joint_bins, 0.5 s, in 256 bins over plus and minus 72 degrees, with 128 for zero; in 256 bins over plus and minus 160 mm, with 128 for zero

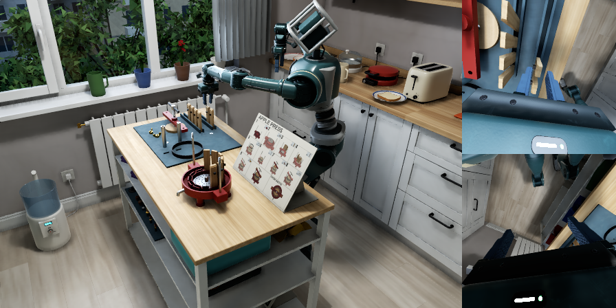R joints 127 48 -82 131 -47 99 -92, 249 -151 360, -1 0 -100, -1 100 0, 110. L joints 93 2 -100 43 -80 76 1, 627 14 163, 13 -11 -99, -64 -77 1, 28. Torso joints 378. Base. Camera -233 1947 1000, 30 -82 -49, -94 -34 -1

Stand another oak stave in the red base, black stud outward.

128 128 128 128 128 128 128 255 126 128 127 128 127 126 128 65 128 128 128 128
